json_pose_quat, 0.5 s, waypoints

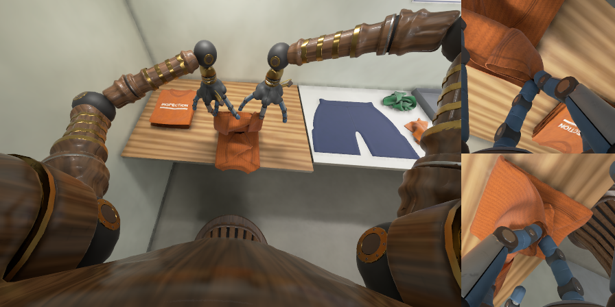R 679 -106 1048, 0 3 -100, -97 23 1, 0, tips 0 -7 180, 116 0 177, 0 13 179, -116 0 177. L 672 136 1048, 0 -3 -100, -97 23 0, 0, tips 0 6 181, 123 0 175, 0 -13 181, -116 0 177. Base. Head 5 60. Camera 106 6 1629, 49 4 -87, 9 -100 0
{"right": {"position": [0.679, -0.106, 1.048], "rotation": [0.011, -0.620, 0.784, 0.013], "gripper": 0.000, "thumb": [0.000, -0.007, 0.180], "index": [0.116, 0.000, 0.177], "middle": [0.000, 0.013, 0.179], "ring": [-0.116, 0.000, 0.177]}, "left": {"position": [0.672, 0.136, 1.048], "rotation": [0.012, 0.621, -0.784, 0.012], "gripper": 0.000, "thumb": [0.000, 0.006, 0.181], "index": [0.123, 0.000, 0.175], "middle": [0.000, -0.013, 0.181], "ring": [-0.116, 0.000, 0.177]}, "base": [0.000, 0.000, 0.000], "head": [0.086, 1.047]}

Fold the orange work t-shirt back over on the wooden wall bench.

{"right": {"position": [0.673, -0.109, 1.044], "rotation": [0.014, -0.620, 0.784, 0.010], "thumb": [0.000, 0.020, 0.161], "middle": [0.000, -0.024, 0.153], "ring": [-0.116, 0.000, 0.176]}, "left": {"position": [0.666, 0.137, 1.044], "rotation": [0.008, 0.621, -0.784, 0.014], "thumb": [0.000, -0.022, 0.162], "index": [0.130, 0.000, 0.170], "middle": [0.000, 0.026, 0.152], "ring": [-0.115, 0.000, 0.177]}}
